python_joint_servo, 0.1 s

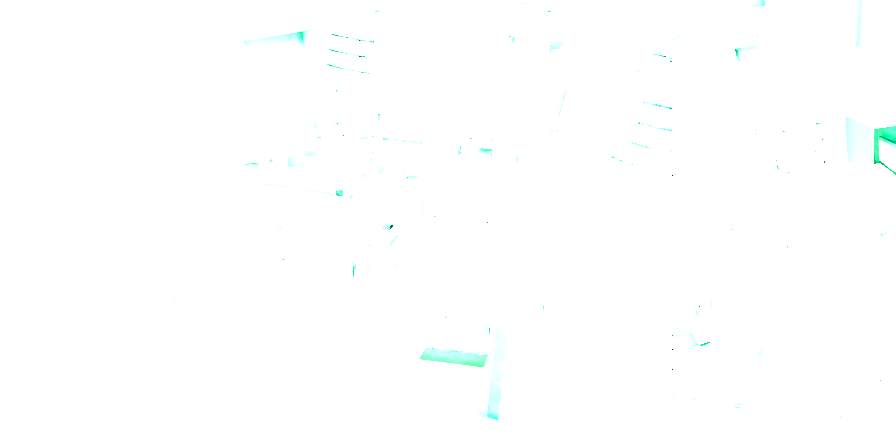R joints 112 27 -90 96 -69 98 -109, 432 -89 179, 0 0 -100, 0 -100 0, 128. L joints 98 24 -96 63 98 -90 -24, 585 177 64, 0 0 -100, -89 -45 0, 12. Torso joints 299. Base. Camera -231 837 403, 73 -58 -36, -62 -79 1
right.servo_j([1.951, 0.466, -1.565, 1.671, -1.211, 1.709, -1.909])
right.gripper.move(0.128)
left.servo_j([1.703, 0.419, -1.682, 1.103, 1.703, -1.575, -0.425])
left.gripper.move(0.012)
torso.move(0.299)
base.move(0.000, 0.000, 0.000)

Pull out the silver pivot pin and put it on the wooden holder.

left.servo_j([1.692, 0.421, -1.683, 1.105, 1.697, -1.565, -0.424])
left.gripper.move(0.009)
